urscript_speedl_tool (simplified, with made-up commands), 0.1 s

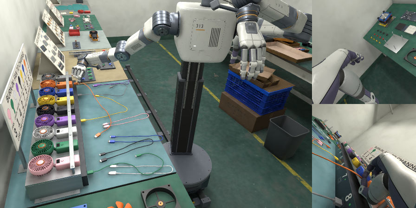R -439 688 1271, -14 67 -73, 23 -70 -68, 0, tips 17 39 107, 19 51 108, 7 45 64, -10 43 56, -22 41 52. L 276 293 691, 0 100 0, -4 0 100, 96, tips 15 12 123, 21 -106 124, 4 -106 125, -13 -107 122, -28 -104 102. Base. Camera 791, 3 54 84, 100 -5 0

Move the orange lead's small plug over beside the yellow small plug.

right: speedl(in_tool([-0.011, -0.006, 0.015, 0.00, 0.00, 0.00]), a=5)
right: rq_move(255)
right: set_thumb([0.000, 0.000, 0.000])
right: set_index([0.000, 0.000, 0.000])
right: set_middle([0.000, 0.000, 0.000])
right: set_ring([0.000, 0.000, 0.000])
right: set_little([0.000, 0.000, 0.000])
left: speedl(in_tool([0.000, 0.000, 0.000, 0.00, 0.00, 0.00]), a=5)
left: rq_move(0)
left: set_thumb([0.000, 0.000, 0.000])
left: set_index([0.000, 0.000, 0.000])
left: set_middle([0.000, 0.000, 0.000])
left: set_ring([0.000, 0.000, 0.000])
left: set_little([0.000, 0.000, 0.000])
set_base([0.000, 0.000, 0.00])
